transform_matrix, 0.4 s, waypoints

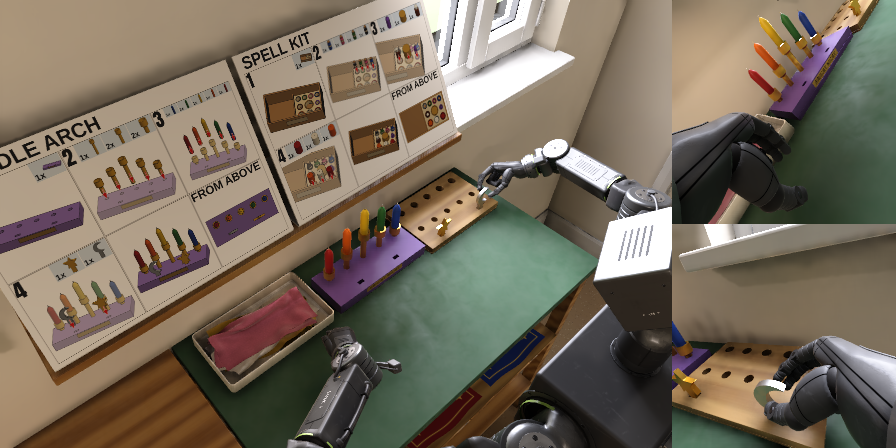R 591 -433 77, 0 76 -65, 100 0 0, 21, tips 13 23 104, 20 56 105, 5 57 105, -9 34 55, -18 32 50. L 467 186 69, 15 -7 -99, -87 45 -17, 38, tips 13 -14 105, 18 -64 105, 3 -64 105, -10 -65 102, -23 -67 92. Base. Camera 19 597 1091, 53 -45 -72, -65 -76 0
right matrix: 0.000 1.000 0.000 0.591 0.646 0.000 0.764 -0.433 0.764 0.000 -0.646 0.077; gripper: 0.021; thumb: 0.013 0.023 0.104; index: 0.020 0.056 0.105; middle: 0.005 0.057 0.105; ring: -0.009 0.034 0.055; little: -0.018 0.032 0.050
left matrix: -0.460 -0.875 0.151 0.467 -0.888 0.454 -0.074 0.186 -0.004 -0.168 -0.986 0.069; gripper: 0.038; thumb: 0.013 -0.014 0.105; index: 0.018 -0.064 0.105; middle: 0.003 -0.064 0.105; ring: -0.010 -0.065 0.102; little: -0.023 -0.067 0.092
base: 0.000 0.000 0.000

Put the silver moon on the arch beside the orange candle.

right matrix: 0.000 1.000 0.001 0.590 0.645 -0.001 0.764 -0.414 0.764 0.001 -0.645 0.060; gripper: 0.022; middle: 0.006 0.057 0.105; little: -0.018 0.033 0.050
left matrix: -0.460 -0.875 0.151 0.467 -0.888 0.454 -0.074 0.186 -0.003 -0.168 -0.986 0.069; middle: 0.003 -0.065 0.105; ring: -0.010 -0.064 0.102
